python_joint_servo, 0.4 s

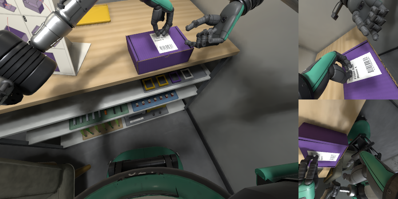R joints 87 63 -66 89 135 -94 131, 498 -184 137, -5 99 -9, -43 -10 -90, 12, tips 15 27 125, 15 66 125, 7 44 74, -10 40 66, -21 39 60. L joints 88 6 -59 68 72 -73 -13, 600 -112 85, 0 0 -100, -39 92 0, 5, tips 15 -39 122, 23 -59 124, 6 -58 123, -10 -40 64, -21 -39 57. Torso joints 159. Base. Head -7 50. Camera 174 -10 358, 45 -8 -89, -12 -99 3
right.servo_j([1.511, 1.103, -1.156, 1.551, 2.350, -1.642, 2.280])
right.gripper.move(0.012)
right.move_thumb(0.015, 0.027, 0.125)
right.move_index(0.015, 0.066, 0.125)
right.move_middle(0.007, 0.044, 0.074)
right.move_ring(-0.010, 0.040, 0.066)
right.move_little(-0.021, 0.039, 0.060)
left.servo_j([1.538, 0.102, -1.038, 1.189, 1.248, -1.280, -0.230])
left.gripper.move(0.005)
left.move_thumb(0.015, -0.039, 0.122)
left.move_index(0.023, -0.059, 0.124)
left.move_middle(0.006, -0.058, 0.123)
left.move_ring(-0.010, -0.040, 0.064)
left.move_little(-0.021, -0.039, 0.057)
torso.move(0.159)
base.move(0.000, 0.000, 0.000)
head.move(-0.122, 0.864)

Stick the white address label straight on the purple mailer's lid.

right.servo_j([1.578, 1.048, -1.104, 1.397, 2.319, -1.712, 2.190])
right.gripper.move(0.026)
right.move_thumb(0.015, 0.019, 0.125)
right.move_index(0.015, 0.075, 0.125)
left.servo_j([1.508, 0.138, -1.048, 1.343, 1.215, -1.302, -0.118])
left.gripper.move(0.015)
left.move_thumb(0.015, -0.032, 0.124)
left.move_index(0.023, -0.062, 0.125)
left.move_middle(0.006, -0.062, 0.125)
left.move_ring(-0.010, -0.040, 0.066)
left.move_little(-0.021, -0.039, 0.059)
head.move(-0.121, 0.864)
